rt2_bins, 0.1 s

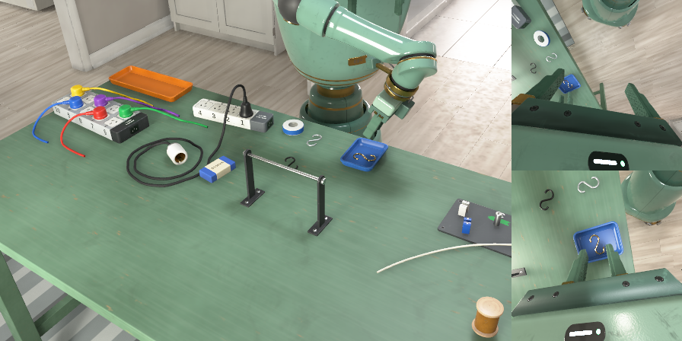R 549 -145 92, -33 -25 -91, -60 80 0, 33. L 345 -49 276, 0 0 -100, 0 100 0, 110. Camera 1562 -684 813, -78 20 -59, 29 95 -7

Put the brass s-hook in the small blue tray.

0 128 128 135 128 128 128 177 128 128 128 128 128 128 0
